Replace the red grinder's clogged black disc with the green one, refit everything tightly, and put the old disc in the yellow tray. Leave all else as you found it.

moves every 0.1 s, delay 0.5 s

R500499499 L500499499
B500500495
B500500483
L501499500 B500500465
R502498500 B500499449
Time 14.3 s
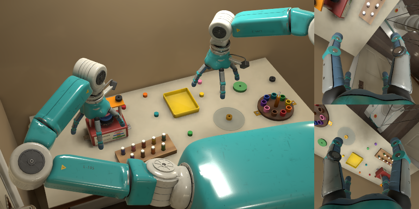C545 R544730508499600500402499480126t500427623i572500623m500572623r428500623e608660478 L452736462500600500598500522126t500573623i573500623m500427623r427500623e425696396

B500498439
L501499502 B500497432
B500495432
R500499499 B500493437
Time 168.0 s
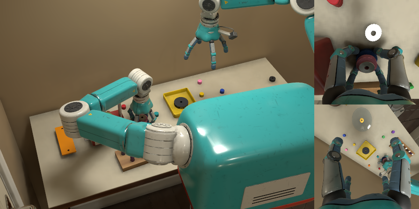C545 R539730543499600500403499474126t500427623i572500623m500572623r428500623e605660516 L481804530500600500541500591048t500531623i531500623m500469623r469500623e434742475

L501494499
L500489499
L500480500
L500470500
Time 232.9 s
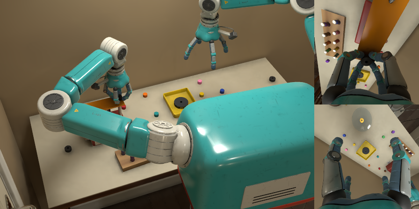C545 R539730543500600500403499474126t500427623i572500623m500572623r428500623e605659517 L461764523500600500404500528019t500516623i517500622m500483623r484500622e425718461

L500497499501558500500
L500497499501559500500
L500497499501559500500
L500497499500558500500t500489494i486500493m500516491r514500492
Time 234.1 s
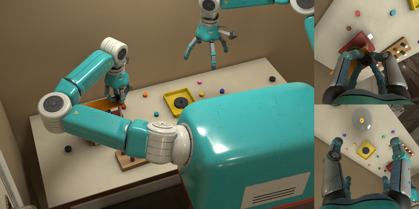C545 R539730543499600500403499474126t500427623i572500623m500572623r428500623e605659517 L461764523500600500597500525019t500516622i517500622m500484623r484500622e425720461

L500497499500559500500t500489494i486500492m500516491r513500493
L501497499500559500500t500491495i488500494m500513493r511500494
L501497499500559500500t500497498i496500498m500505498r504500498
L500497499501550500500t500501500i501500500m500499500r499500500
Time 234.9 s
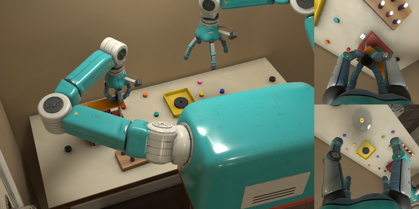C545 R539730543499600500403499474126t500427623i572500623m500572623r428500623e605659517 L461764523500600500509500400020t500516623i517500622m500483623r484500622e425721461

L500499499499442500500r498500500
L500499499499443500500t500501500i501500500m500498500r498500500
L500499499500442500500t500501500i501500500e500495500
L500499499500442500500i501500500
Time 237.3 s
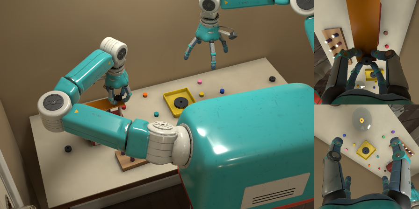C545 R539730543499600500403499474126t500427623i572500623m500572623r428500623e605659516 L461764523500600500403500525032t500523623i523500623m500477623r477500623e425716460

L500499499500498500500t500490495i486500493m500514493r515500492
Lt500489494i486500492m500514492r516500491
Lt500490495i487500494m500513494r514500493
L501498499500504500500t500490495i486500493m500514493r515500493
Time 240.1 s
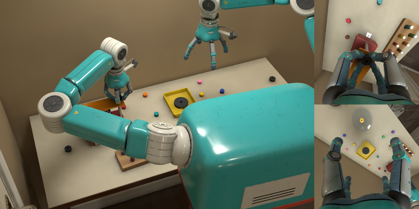C545 R539730543499600500403499474126t500427623i572500623m500572623r428500623e605660516 L461764523500600500598500481019t500516623i517500622m500484622r484500623e425720461

L501497499501559500500t500497499i496500499m500504499r504500499
L501497499500551500500t500501500i501500500m500499500r499500500
L500497499500510500500t500502500i502500500m500498500r498500500
L500498499500467500500t500503499i503500499m500497499r497500499e500497499
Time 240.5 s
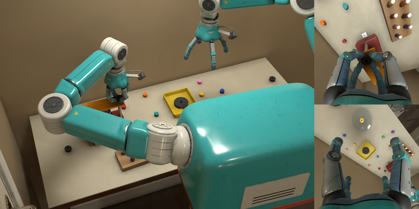C545 R539730543499600500403499474126t500427623i572500623m500572623r428500623e605660516 L461764523500600500549500413019t500516623i517500622m500484622r484500623e425721461

L501498499500446500500t500504500i504500500m500497500r497500500
L501499499500442500500t500503500i503500500m500497500r497500500
L500500499499442500500r497500500
L500499499500442500500t500501500m500498500
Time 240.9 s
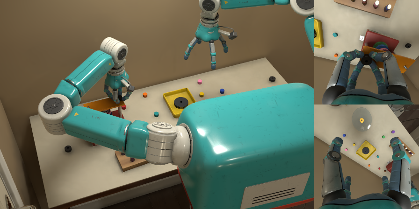C545 R539730543499600500403499474126t500427623i572500623m500572623r428500623e605660516 L461764523500600500478500402022t500518623i518500623m500482623r482500623e425721461

L500499499500442500500t500501500i501500500r498500500
L500499499500441500500
L500498499500441500500e500495500
L501498499500442500500t500501500
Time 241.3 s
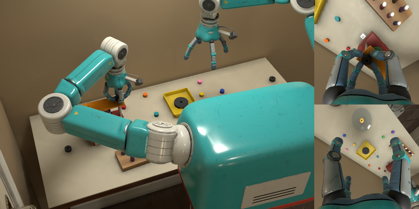C545 R539730543500600500403499474126t500427623i572500623m500572623r428500623e605659517 L461764523500600500553500415029t500522623i522500623m500479623r479500623e425721461

L500498499500442500500
L500499499500442500500
L500499499500441500500
L501498500500442500500
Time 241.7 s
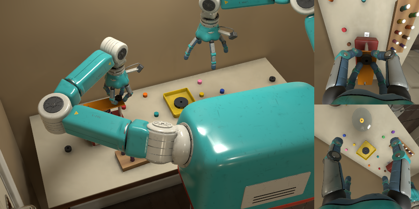C545 R539730543499600500403499474126t500427623i572500623m500572623r428500623e605659517 L461764523500600500599500485031t500523623i523500623m500478623r477500623e425720461

L501498500500442500500
L500499499500442500500
L500499499500441500500
L500498499500441500500
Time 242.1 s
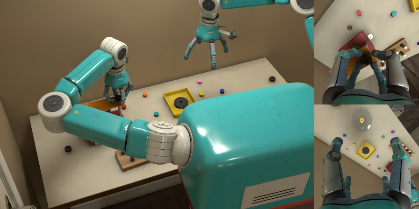C545 R539730543499600500403499474126t500427623i572500623m500572623r428500623e605660517 L461764523500600500575500566032t500523623i523500623m500478623r477500623e425719461

L501498500500442500500
L501499499499442500500
Re501500500 L500499499499442500500e500495500
L500499499500442500500
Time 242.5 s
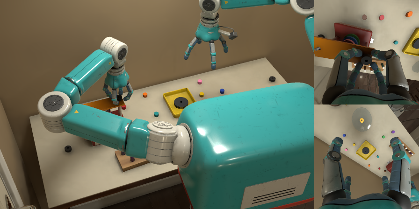C545 R539730543499600500403499474126t500427623i572500623m500572623r428500623e605660517 L461764523500600500498500600032t500523623i523500623m500478623r477500623e425719460

L500498499500442500500
L500499499500442500500t500496500i497500500m500503500r504500500
L500499500500441500500i496500500
L500498499500445500500t500496500m500504500r505500500
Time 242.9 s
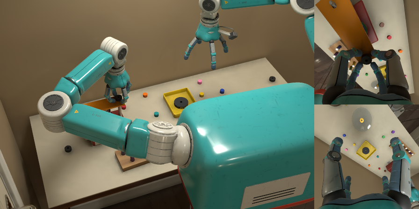C545 R539730543499600500403499474126t500427623i572500623m500572623r428500623e605660517 L461764523500600500422500563032t500523623i523500623m500478623r477500623e425717461

L500498499500466500500t500496500i496500500m500504500r505500500
L501499499500488500500t500496500i496500500
L501499499500498500500t500497499i496500499m500504499r505500498
Lt500493496i490500495m500510495r511500494
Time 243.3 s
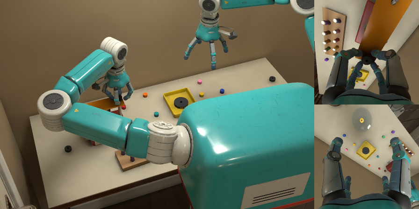C545 R539730543499600500403499474126t500427623i572500623m500572623r428500623e605660517 L461764523500600500402500481030t500522623i522500623m500479623r479500623e425717460

L500499499500504500500t500490494i486500492m500514492r516500491
L500499499500524500500t500491495r515500492
L501498499500546500500i487500494m500513494r514500493
L501498499500556500500i488500494
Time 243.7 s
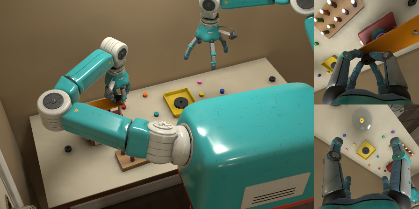C545 R539730543499600500403499474126t500427623i572500623m500572623r428500623e605660517 L461764523500600500418500443022t500518623i518500623m500482623r482500624e425716460

L500498499500559500500m500512494
L500498499500559500500
L501498499500558500500
L501498499501558500500e500499501
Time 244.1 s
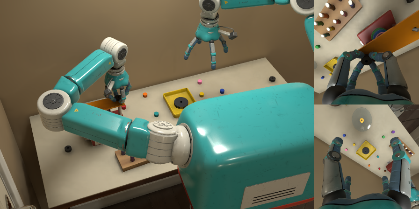C545 R539730543499600500403499474126t500427623i572500623m500572623r428500623e605660517 L461764523500600500407500464020t500516622i516500622m500483622r483500622e425717460

L500498499501558500500
L500497499500559500500
L500498499500558500500
L500498499501559500500
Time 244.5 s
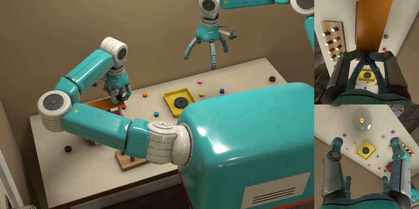C545 R539730543499600500403499474126t500427623i572500623m500572623r428500623e605660517 L461764523500600500413500548020t500516622i516500622m500483622r483500622e425718461

L501497499501559500500
L500497499500559500500
L500498499500558500500
L500498499501558500500
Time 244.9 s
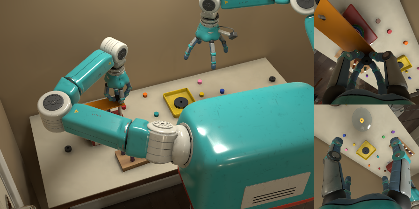C545 R539730543499600500403499474126t500427623i572500623m500572623r428500623e605659517 L461764523500600499480501598020t500516622i516500622m500483622r483500622e425718461

L500497499501559500500
L500497499500558500500e500498500
L500497499500558500500
L500497499500558500500
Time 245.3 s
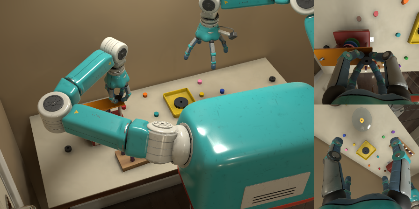C545 R539730543499600500403499474126t500427623i572500623m500572623r428500623e605659517 L461764523500600500562500578020t500517622i516500622m500483622r483500622e425720461

L500497499500558500500
L500497499500559500500
L500497499501559500500
L500497499501558500500
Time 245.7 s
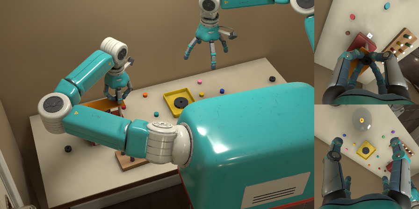C545 R539730543499600500403499474126t500427623i572500623m500572623r428500623e605659517 L461764523500600500600500503020t500517622i517500622m500483622r484500622e425720461

L500497499500558500500t500494497i490500495m500509496r510500495
L500497499500558500500t500498499i497500499m500503499r504500499
L500497499500551500500t500501500i501500500m500499500r499500500
L501498499500510500500t500502500i502500500m500498500r498500500
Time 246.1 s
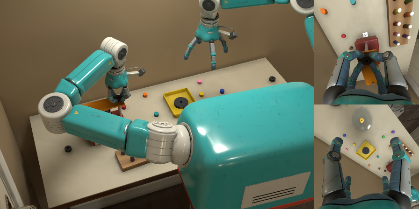C545 R539730543499600500403499474126t500427623i572500623m500572623r428500623e605659517 L461764523500600500566500425020t500517622i517500622m500483622r484500622e425721461

L501498499500466500500t500503500i502500500m500497500r497500500
L501498499500446500500
L500499499500442500500m500499500e499495498
L500499499500442500500t500501500i502500500m500498500r497500500
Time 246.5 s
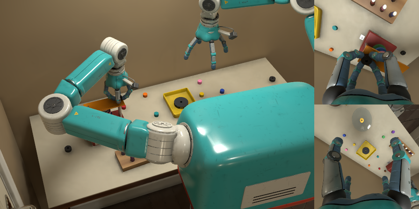C545 R539730543499600500403499474126t500427623i572500623m500572623r428500623e605659517 L461764523500600500480500402022t500518622i518500622m500482622r483500623e425721461

L500499499500442500500t500502500i503500500
L500498499500442500500t500502501m500498501
L500499499500442500500t500502501i502500501m500498501
L500499499500442500500
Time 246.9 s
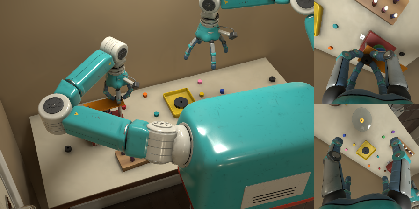C545 R539730543499600500403499474126t500427623i572500623m500572623r428500623e605659517 L461764523500600500534500406027t500520622i520500622m500480622r480500623e425720461

L500499499500442500500r499500500
L501498499500442500500
L501498499500442500500
L500499500500442500500
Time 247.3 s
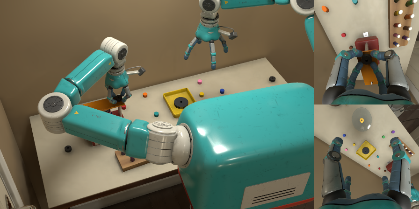C545 R539730543499600500403499474126t500427623i572500623m500572623r428500623e605660517 L461764523500600500593500464031t500522623i522500622m500478623r478500623e425720461

L500499500500441500500
L500499499500441500500
L501499499500442500500e499495500
L501498499500442500500
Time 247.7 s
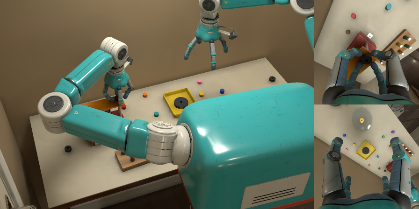C545 R539730543499600500403499474126t500427623i572500623m500572623r428500623e605660517 L461764523500600500588500548032t500523623i523500623m500477623r477500623e425719461

L501498499500442500500
L500499499499442500500
L500499499500442500500
L500498500500442500500
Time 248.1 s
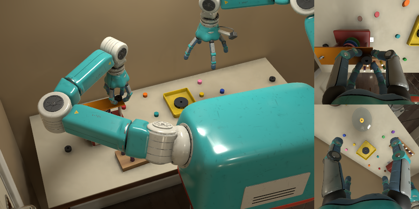C545 R539730543499600500403499474126t500427623i572500623m500572623r428500623e605660517 L461764523500600500519500598032t500523623i523500623m500477623r477500623e425718461

L500498499500441500500
L500499499500441500500
L500499499500442500500t500496500i495500500m500504500r503500500
L500498499499442500500t500495500m500505500r504500500
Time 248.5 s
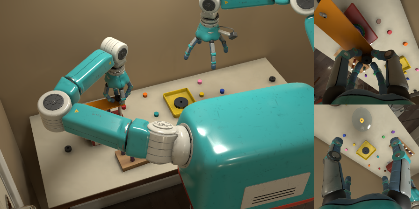C545 R539730543499600500403499474126t500427623i572500623m500572623r428500623e605660517 L461764523500600500438500578032t500523623i523500623m500477623r477500623e425718461

L501498499499445500500t500495500i494500500m500505500r504500500
L501499500500465500500t500496500m500504500r504500500
Lt500499499i498500499m500502499r501500499
Lt500494497i490500496m500509496r508500497
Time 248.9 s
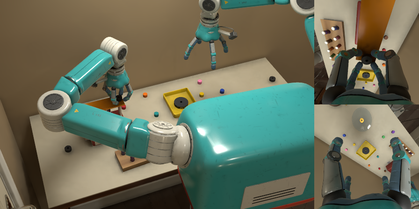C545 R539730543499600500403499474126t500427623i572500623m500572623r428500623e605660517 L461764523500600500400500503032t500523623i523500623m500477623r477500623e425717460

Lt500489494i483500491m500516491r515500492
L500499499500504500500t500484491i477500486m500522487r521500488
L500498499500524500500t500482489i474500483m500525484r524500485
L500498499501546500500t500482490i474500483m500525484r524500485
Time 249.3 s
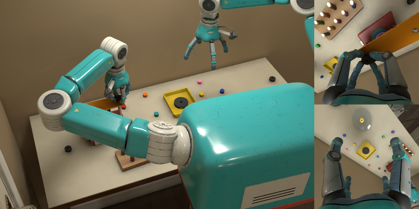C545 R539730543499600500403499474126t500427623i572500623m500572623r428500623e605660517 L461764523500600500418500443023t500518624i518500624m500482623r481500623e425717461

L500498500501556500500m500526484e500498499
L500498500500558500500
L500498500500558500500
L500498499501558500500
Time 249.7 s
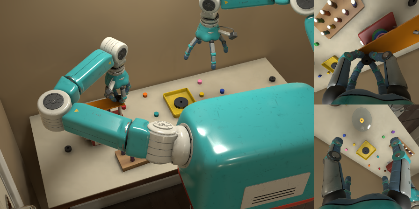C545 R539730543499600500403499474126t500427623i572500623m500572623r428500623e605660517 L461764523500600500414500449019t500516622i516500622m500484622r483500621e425717460

L500498499501559500500t500481489i472500481m500527482r525500484
L501498499501559500500t500482490i474500483m500526484r524500485
L501497499500558500500
L501497499500559500500
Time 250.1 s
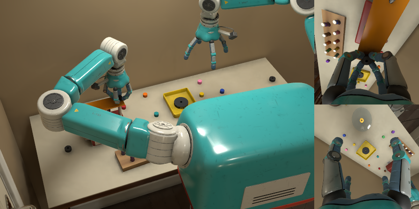C545 R539730543499600500403499474126t500427623i572500623m500572623r428500623e605660517 L461764523500600499404500528018t500516622i516500622m500484622r484500621e425717461

L501498499500559500500
L501498499501558500500
L501497499501558499500
L501497499500558500500e500497501
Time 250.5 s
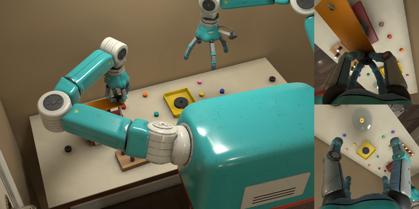C545 R539730543499600500403499474126t500427623i572500623m500572623r428500623e605660517 L461764523500600500470500595018t500516622i515500622m500484622r484500621e425718461

L501498499500558500500
L501497499500558500500
L500497499500559499500t500481489i473500482m500527482r525500484
L500497499501559500500t500479486i470500478m500530478r529500480
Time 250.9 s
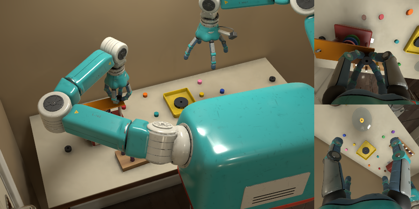C545 R539730543499600500403499474126t500427623i572500623m500572623r428500623e605660517 L461764523500600500544500590018t500516622i515500622m500484622r484500621e425719461

L500497499501559500500t500482489i474500483m500525483r524500485
L500497499500559500500
L500497499500558500500
L500497499500558500500t500480487i471500479m500528480r527500482
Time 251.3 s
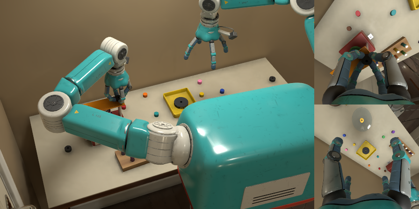C545 R539730543499600500403499474126t500427623i572500623m500572623r428500623e605660517 L461764523500600500597500525018t500516622i515500622m500484622r484500621e425719461

L500497499501559500500t500477485i468500476m500531477r530500479
L500497499501559500500t500475483i466500472m500534473r533500475
L500497499500559500500e500498500
L500497499500556500500
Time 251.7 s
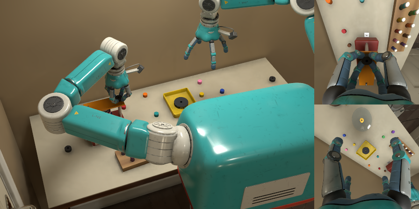C545 R539730543499600500403499474126t500427623i572500623m500572623r428500623e605660517 L461764523500600500581500442018t500516622i515500622m500484622r484500621e425721461

L500497499500536500500r532500476
L500497499500514500500
hold
hold
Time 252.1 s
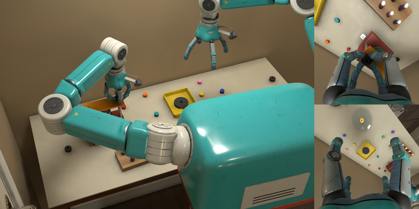C545 R539730543499600500403499474126t500427623i572500623m500572623r428500623e605660517 L461764523500600500510500400018t500516622i515500622m500485622r484500621e425721461

Lt500481488i472500481m500527481r526500483
Lt500493497i489500495m500510495r510500496
Lt500501500i501500500m500499500r499500500
L500497499t500502500i502500500m500498500r498500500
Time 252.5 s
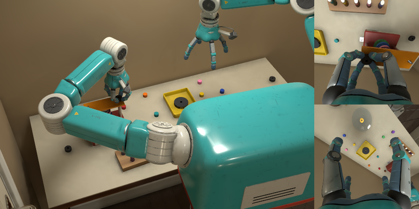C545 R539730543499600500403499474126t500427623i572500623m500572623r428500623e605660517 L461764523500600500469500405018t500516622i516500622m500484622r484500621e425721461

Lt500503500i502500500m500498500r497500500
L501497499t500503499i502500499m500498499
L501495499
L500491499t500501500m500499500
L500485499t500501501i502500501m500498501r498500501
L499480498501499501500t500502501i503500501m500497501
